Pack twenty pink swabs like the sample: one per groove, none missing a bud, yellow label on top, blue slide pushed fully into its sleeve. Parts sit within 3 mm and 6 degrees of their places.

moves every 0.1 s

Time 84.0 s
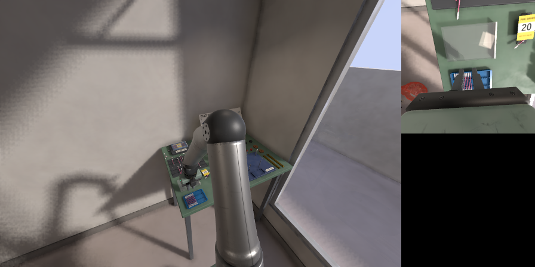C532 R484668377496600509590500543018e513539322

R473497544
R474497544
R473497544500501500500
R473497544
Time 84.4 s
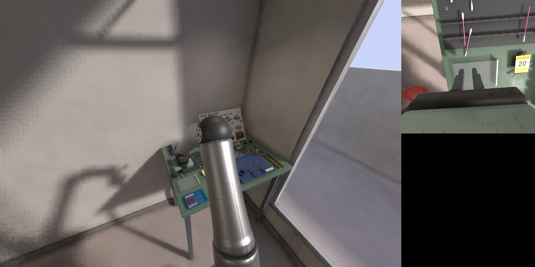C532 R472667396496600508591500542018e508549333

R473498544501501501500
R473497544501501501500
R473497545501501500500
R473498545501501500500
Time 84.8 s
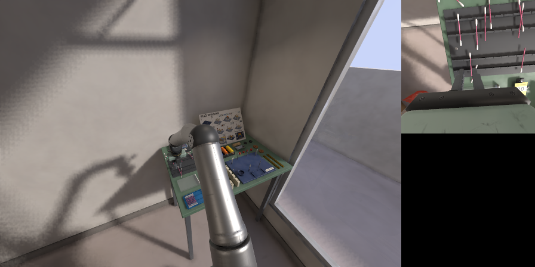C532 R460666416496600509591500541018e501562343

R474500543
R476501539
R481502532501501500500
R486502523
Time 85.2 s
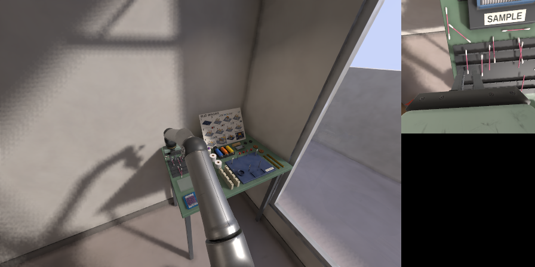C532 R450666432497600509592500540018e493580351

R493501512
hold
R500499501
hold
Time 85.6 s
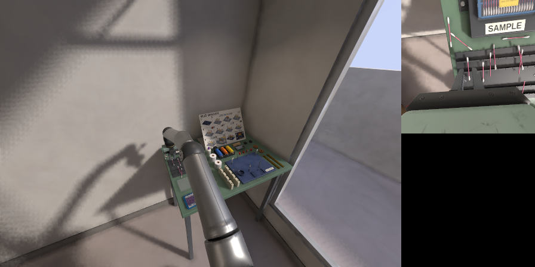C532 R448667436496599510592500539018e491585353

hold
R500510500500500500497
R500519501
R500521501
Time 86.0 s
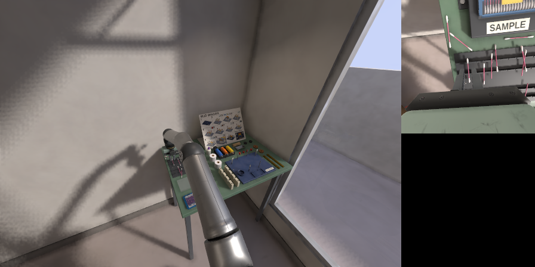C532 R448671436496600509592500539015e491587354

R500515501
R500508501
hold
R500500500
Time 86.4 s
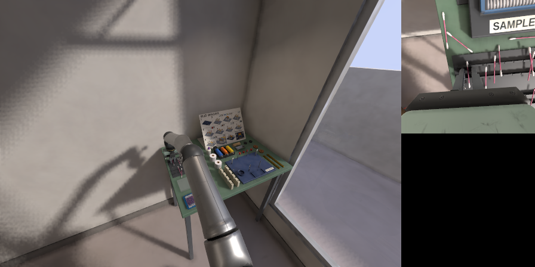C532 R448675436496599509592500539015e491589354

R500500500500500500485
hold
hold
hold
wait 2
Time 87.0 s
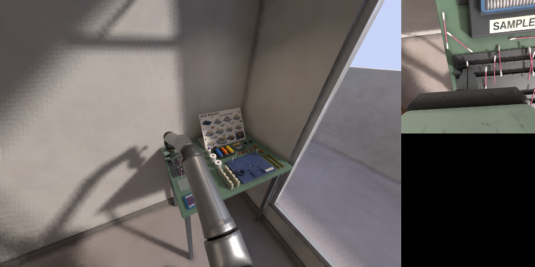C532 R448675436496599509592500539001e491589354

R502490497
R505481491
R514482478
R523490465500499500500
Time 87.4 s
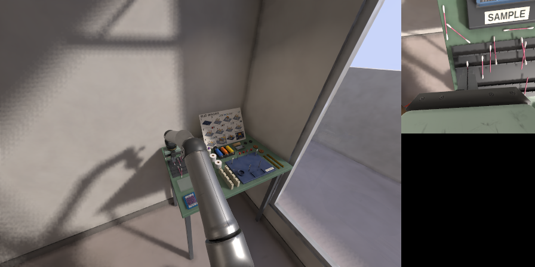C532 R452669429496599510592499539001e494579351

R528494457e525450479
R530498455499499500500e525456478
R530501454499499500500
R530501453499499500500
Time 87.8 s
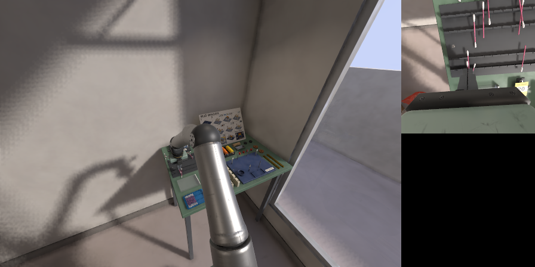C532 R465668410496599510591500541001e504559341

R530500453499499500500
R530500454499499500500
R530501453
R530501454499499500500
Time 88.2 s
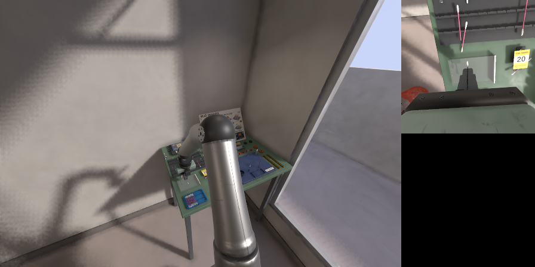C532 R479668389495599510591500542001e511546330

R529502456
R527503459500499499500
R521503466
R515503476499499500500
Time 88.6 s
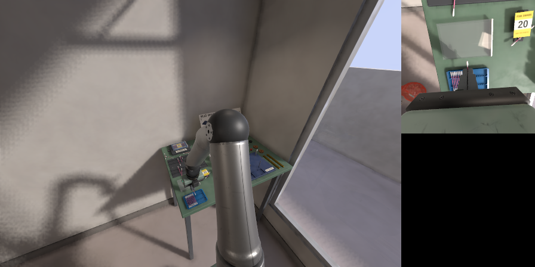C532 R489669373496599510590500543001e515538320

R509502488
hold
hold
hold
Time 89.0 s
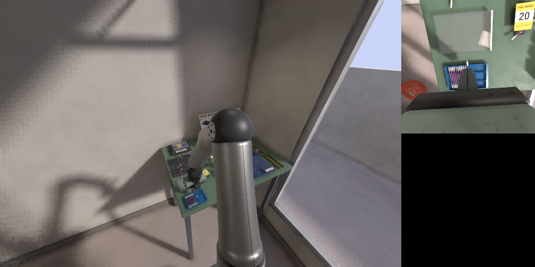C532 R491670371495599509590500544001e517537319

R502505493
R504511486
R504513488
R502513494
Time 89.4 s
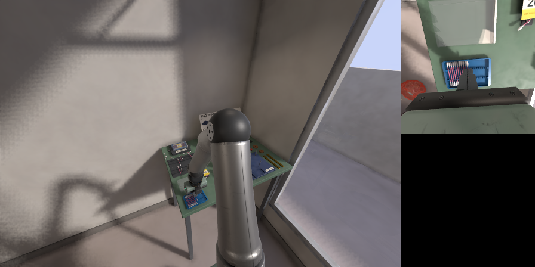C532 R492674367495599509590500544001e516538320

R501509498
R500504499500500500510
R500501500500500500508
hold
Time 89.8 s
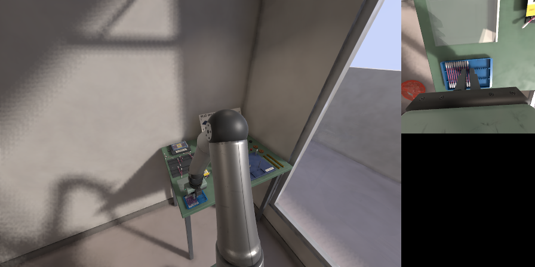C532 R492676366495600509590500544007e515539321

hold
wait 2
R499491502
R497482507500500500511
R490483521501500500500
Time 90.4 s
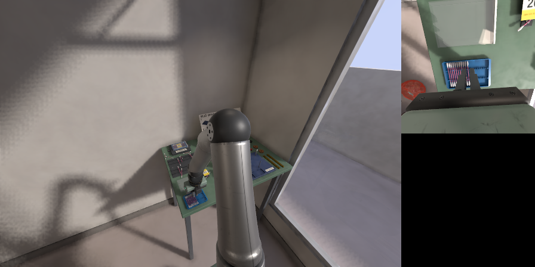C532 R491672368496599509590500544012e516537319

R483488535
R480493543501501501500
R479495546502501501500
R478497547502500501500
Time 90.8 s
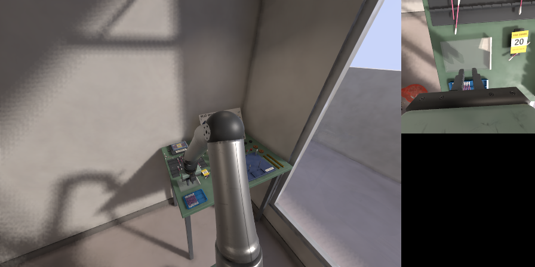C532 R483668385495599511590500543018e514542326

R478498547502500501500e494521525
R478497547e493522524
R478497547502500501500e491524524
R477498547502500501500e489526523
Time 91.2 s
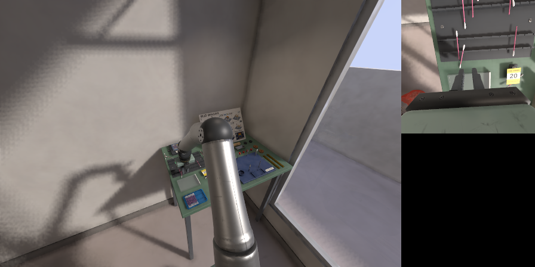C532 R473667406494599513590500543018e510552336

R479498547502501501500e488528523
R479500545502501501500e488530522
R480501542502500501500e488531521
R484502534502500500500e490527517
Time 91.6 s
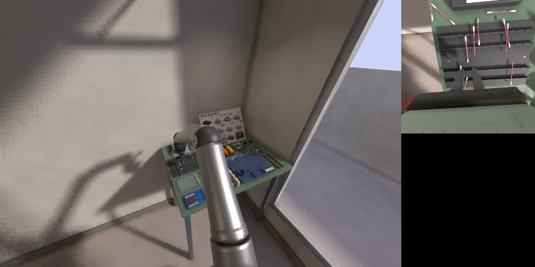C532 R464667426493599515591500542018e505565347

R489503524502500500500e492521512
R494502512
hold
hold
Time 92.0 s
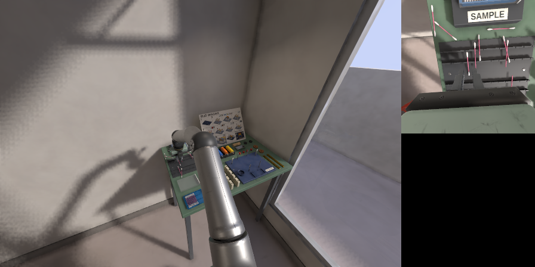C532 R461668432493598516591500542018e503571350

hold
R500500500500500500493
hold
R500501500
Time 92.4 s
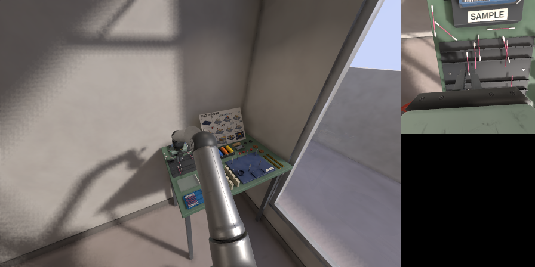C532 R461667432493598516591500542011e503571350

R500510501
R500519501
R499520502
R499515502
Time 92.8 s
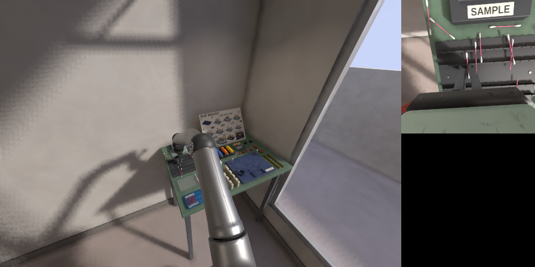C532 R461674433493598516591500542011e502575351

R500508501
hold
R500500500
R500500500500500500489
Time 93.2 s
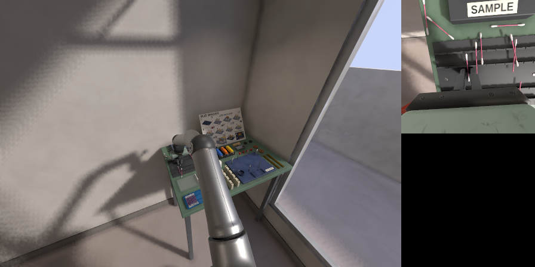C532 R461676433493598516591500542011e502576352

hold
hold
hold
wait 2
R501491497
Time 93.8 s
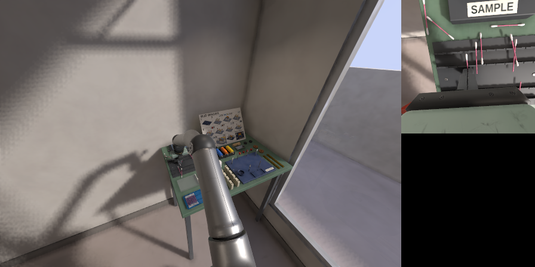C532 R461676433493598516591500543001e502576352

R504482492
R511482479499500500500
R517489466497500499500
R521493458496500498500
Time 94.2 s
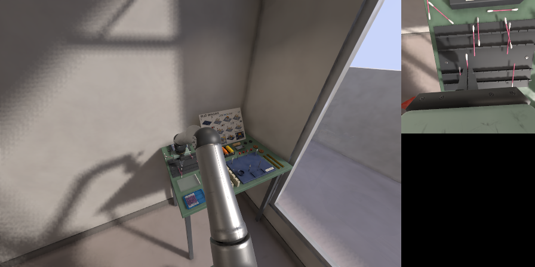C532 R466669422494599514590500543001e505565346

R522497454496500498500
R524500453496500498500
R524500453496500498500
R523499454496499499500
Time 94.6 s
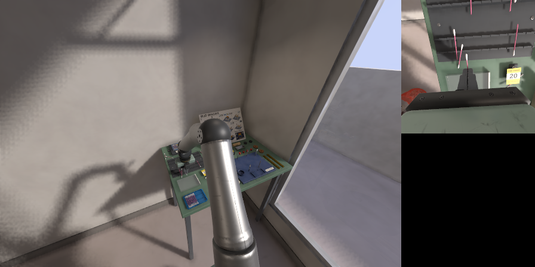C532 R477668401496600509590500543001e510552337

R523499454496499499500
R524500453496500498500
R523500453496500498500
R522501456496500498500
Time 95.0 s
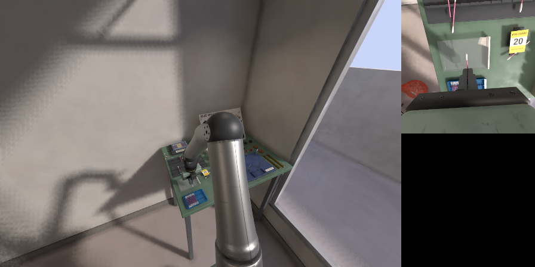C532 R487668381498600504590500543001e514543326

R520503460497500498500
R516503468497500499500
R512502476
R506502488
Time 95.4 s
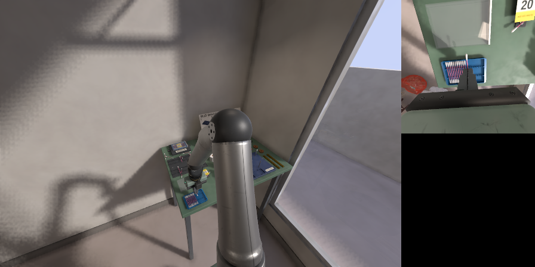C532 R493669368499600500590500543001e517538320

R501501496
hold
hold
R503505493
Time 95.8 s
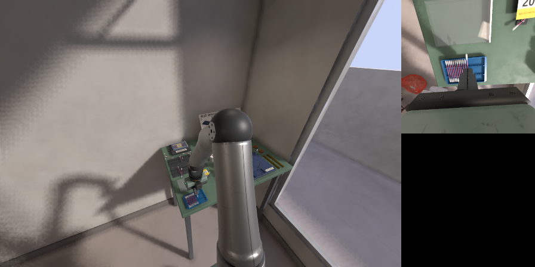C532 R494670367499600500590500543001e517538319

R505510486
R504512488
R502512494
R501509497
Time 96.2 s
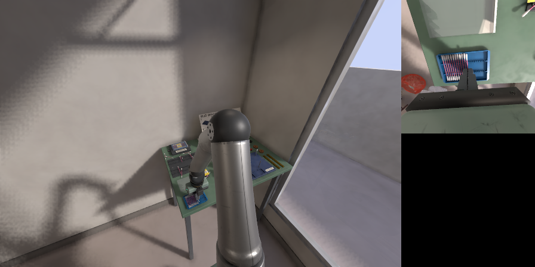C532 R495675363499600500590500543001e516539321

R500504499500500499510
R500502500500500499508
hold
hold
hold
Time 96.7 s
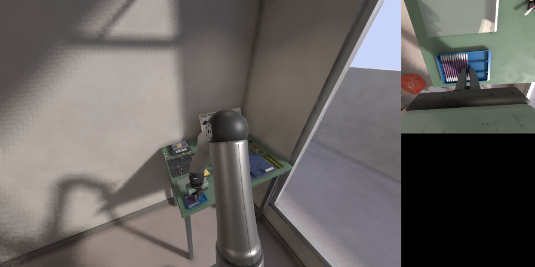C532 R495676363500600500590500543007e516539322

hold
R500490503
R501482510501500501511
R502483525502500501500e512499499
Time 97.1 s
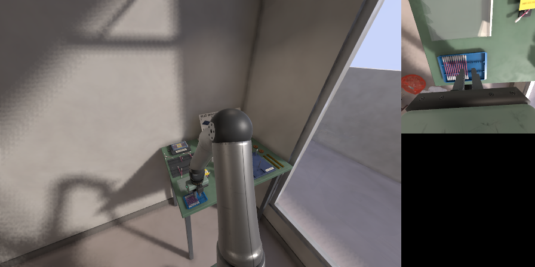C532 R495671366500600501590500543019e517538320

R503490540503500501500e511506511
R504495549504501502500e508511518
R504497552504501502500
R505499553504501502500
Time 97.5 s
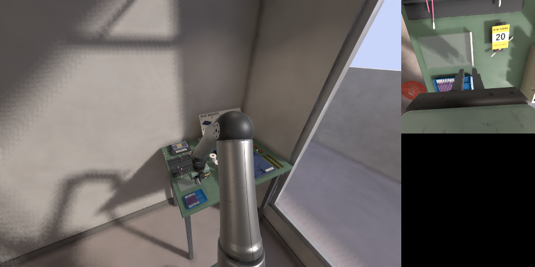C532 R497669388497600506591500542018e521542326

R505499554505501502500
R504499553505501502500
R504499553505501502500
R504499553505500502500
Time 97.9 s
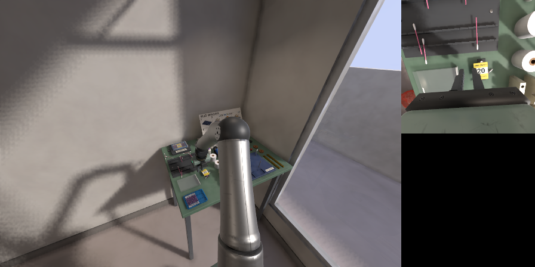C532 R499668411494599513591500541018e523551336

R504499554505500502500
R504499553505501502500
R504499553505501502500
R504499553505501502500
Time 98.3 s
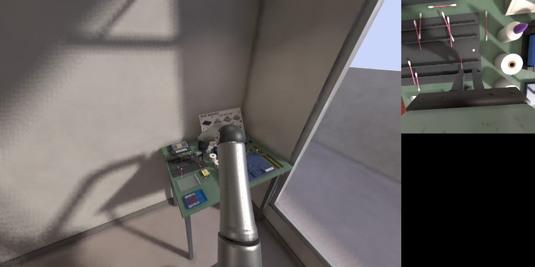C532 R501668435491598520591500540018e525562347

R504500553505501502500
R504500551504501502500
R503502548504501502500
R502503538504501501500
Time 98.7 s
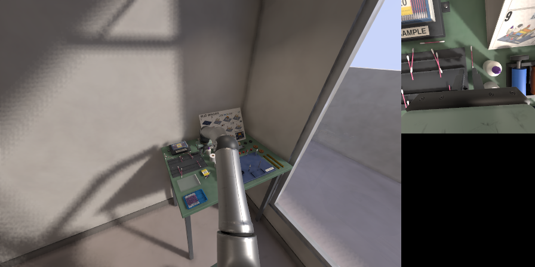C532 R503669456489596525592500539018e525580356

R501502527503500501500
R501501514
R501501505501500500500
hold
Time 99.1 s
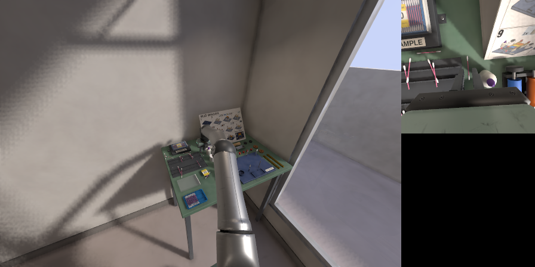C532 R503669462488596527592500539018e524588360

hold
R500500500500500500493
hold
hold
hold
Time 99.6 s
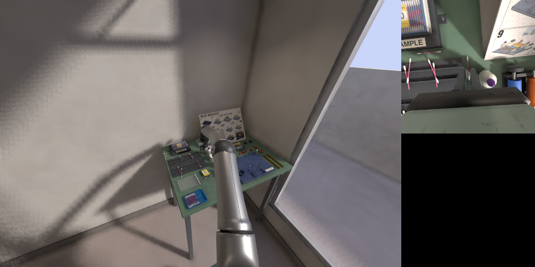C532 R503669462489596527592500539011e524588360

R500502500
R500511501
R499519502
R499520503
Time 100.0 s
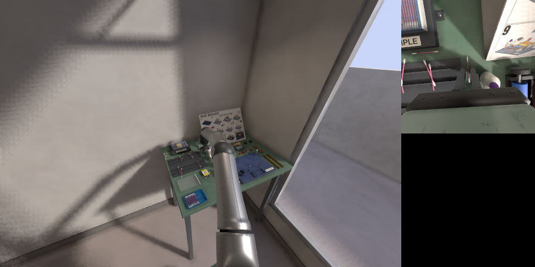C532 R503674462488596527592500539011e523591361

R499515503
R499509501
hold
R500501500
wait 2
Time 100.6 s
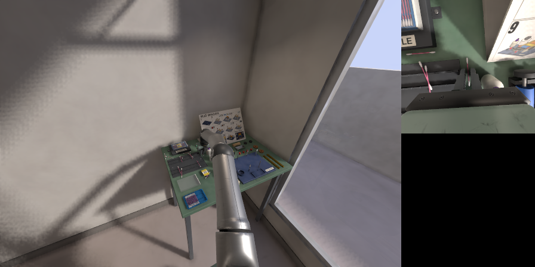C532 R502677463489596527592500539011e523594362

hold
R500500500500500500489
hold
hold
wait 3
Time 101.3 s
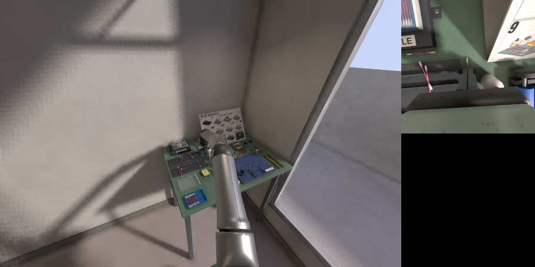C532 R502677463489596527592500539001e523594362

R500491497
R500482492
R499480479
R498486465500499500500
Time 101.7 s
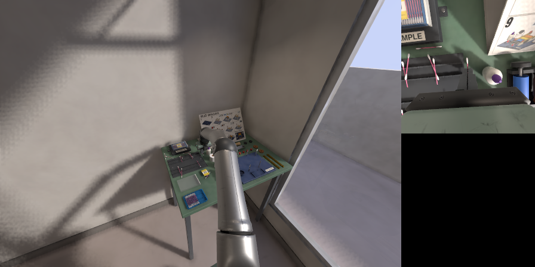C532 R502671456488596527592500539001e524584358

R497491455
R495496450
R494499449499499500500
R495500449e504466475
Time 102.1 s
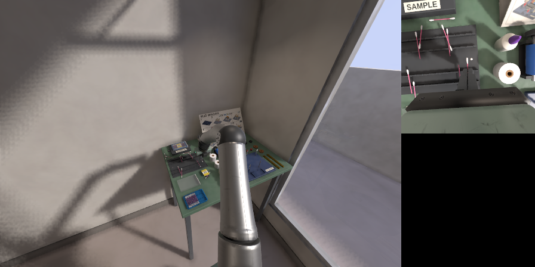C532 R500669435488595527591500540001e526564348

R495500449
R495500448499499500500
R494500449
R494500449500499500500
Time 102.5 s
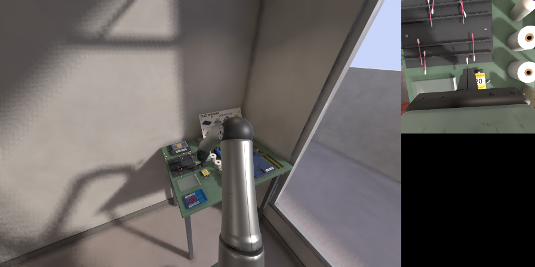C532 R498669412488595527591500541001e526551336

R494499449500499500500
R495499449499499500500
R496500450499499500500
R495500450
